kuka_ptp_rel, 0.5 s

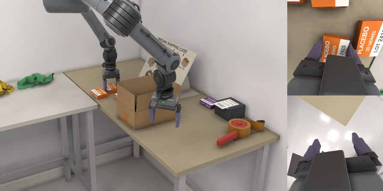R joints 72 55 -117 99 -42 -11 57, 395 -306 223, 4 13 -99, 95 -32 0, 94. L joints -27 47 -18 67 -32 -13 -17, 118 496 20, 3 -9 -100, -94 -34 0, 67. Torso joints 777. Base. Camera 305 -1720 972, 0 91 -41, 100 0 1

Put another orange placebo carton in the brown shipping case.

R: PTP_REL {A1 -0.05, A2 -0.08, A3 0.01, A4 -0.03, A5 0.04, A6 -0.01, A7 0.04}
L: PTP_REL {A1 -6.29, A2 4.24, A3 3.63, A4 9.32, A5 -0.99, A6 -1.92, A7 5.02}
L: GRIP(63.8)
